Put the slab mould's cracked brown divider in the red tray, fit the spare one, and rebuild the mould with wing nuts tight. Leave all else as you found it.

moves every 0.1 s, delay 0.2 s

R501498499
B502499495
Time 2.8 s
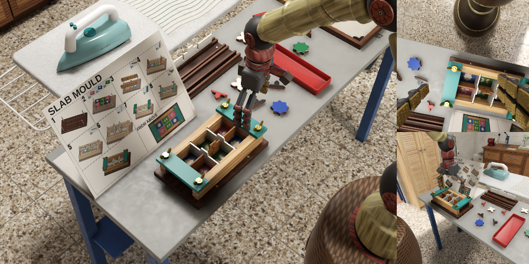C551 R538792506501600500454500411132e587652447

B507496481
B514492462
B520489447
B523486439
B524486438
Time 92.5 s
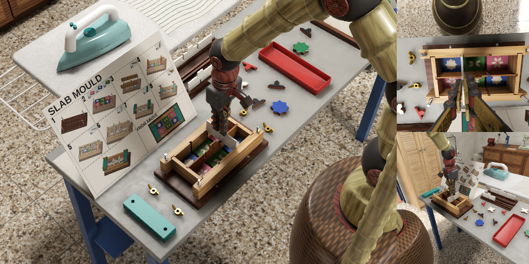C551 R517805504500600500432500426002e572657461

R502475513500494500500
R503485530500486500500
R504493546500478500500
R505500559500471500500
R505501565501468500500
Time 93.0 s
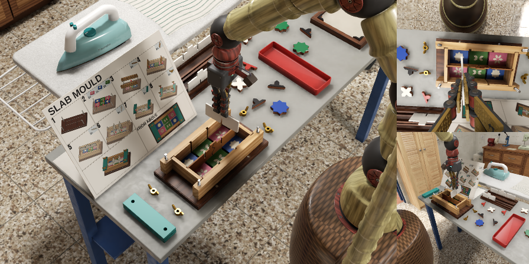C551 R518795513500600500444500417002e576655460

R506501567501468500500
R506501566502468501500
R506503566502467501500
R506504566502467500500
R505507567502466500500
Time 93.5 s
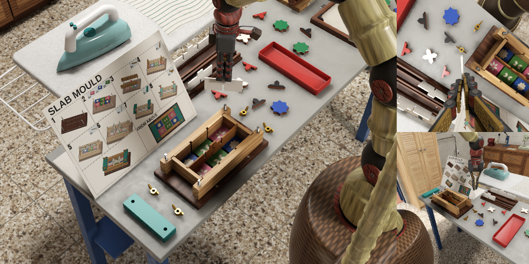C551 R519797547500600499497499400002e571662479

R504509566502466501500
R505511564502466501500
R505512561502468500500
R503516550502473500500
R502520535502480500500
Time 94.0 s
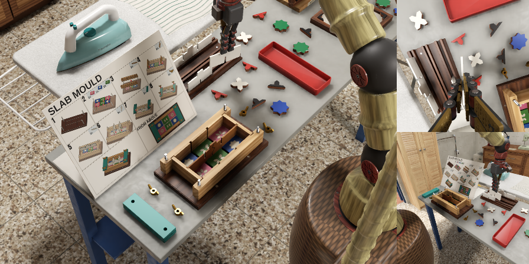C551 R522803585500600499560499420002e567681505

R501523518502489501500
R500521507
R500513500
R499503499
hold
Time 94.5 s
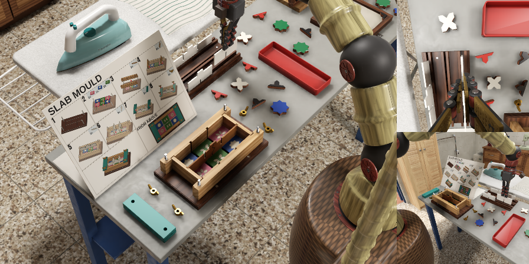C551 R523813595500600499574500432002e565691514

R500499498
R500500498
R501506498
R501513498
R501516498
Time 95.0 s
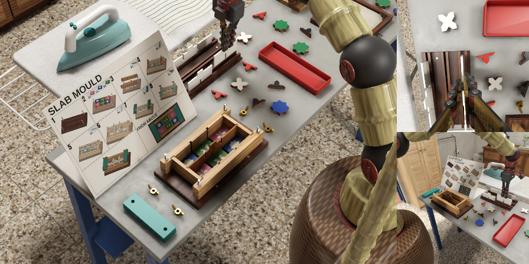C551 R522814595499600500573500432002e565692514

R500513499
R500507499
hold
hold
hold
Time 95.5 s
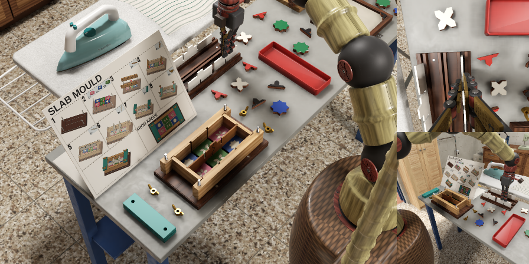C551 R523821595500600500573500432002e564695516

hold
R500499498500500500514
hold
hold
hold
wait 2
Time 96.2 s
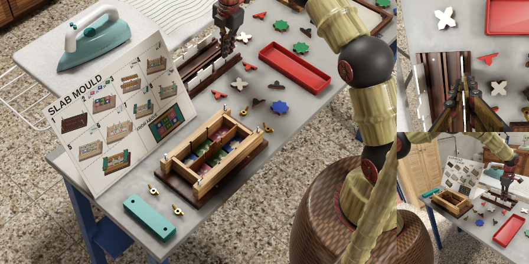C551 R523821595500600500574500432006e564696516

hold
hold
R500490499
R500478499
R500469497
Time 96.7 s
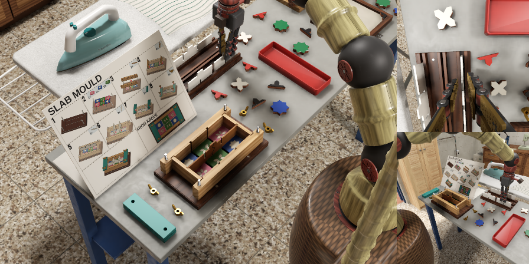C551 R523821595500600500574500432020e564695515

R500468492
R498475481
R495485466
R492494450
R490497439
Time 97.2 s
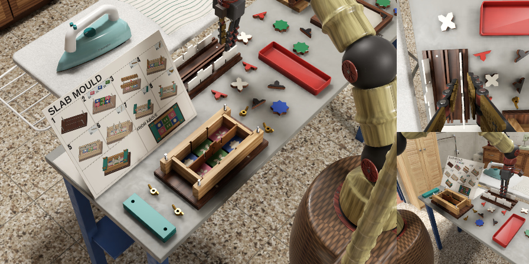C551 R522809592499600501573501432020e566687510

R490498434
R490498432
R491499432
R492499433
R492499433
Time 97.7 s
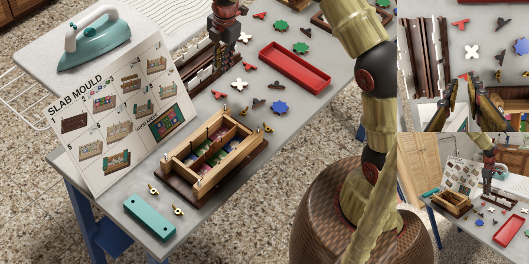C551 R517808558499600501574501432020e566671489

R493498433
R493498432
R494499432
R494499435
R495499439498500500500
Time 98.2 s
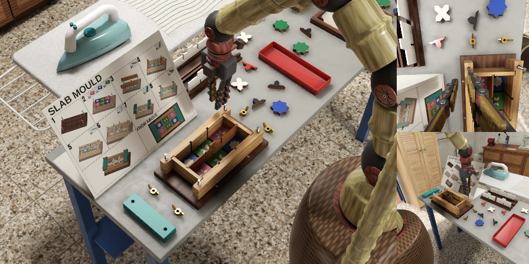C551 R514808526500600501574501432020e567664473

R496502452
R498508469
R499510485
hold
hold
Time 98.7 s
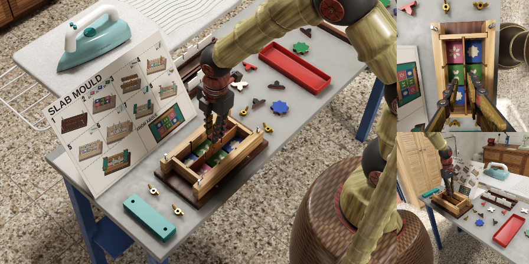C551 R511809499500600501574501432020e567660461

hold
R502498499500500500500
hold
hold
R501505501
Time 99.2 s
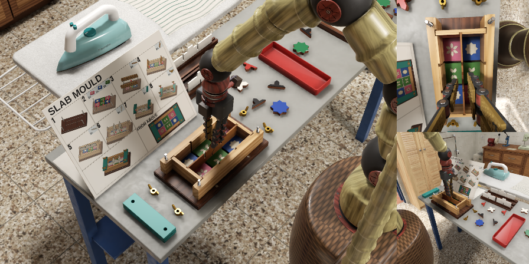C551 R511811497500600500574500432020e566660461

R500512502
R501515501
R501513500500500500480
R502507500
hold
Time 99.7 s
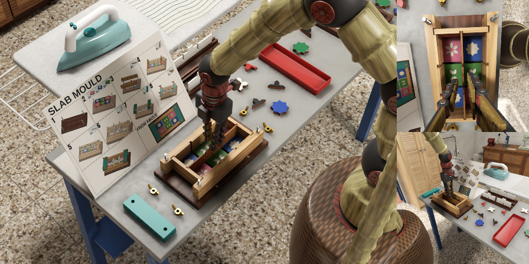C551 R511816498500600500574500432020e563663463

hold
hold
hold
hold
hold
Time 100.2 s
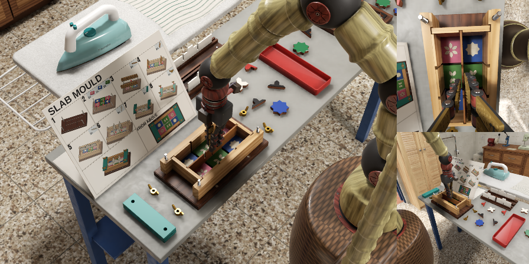C551 R511818498500600500574500432004e562664463

hold
hold
R501497500
R501489500
R501480500
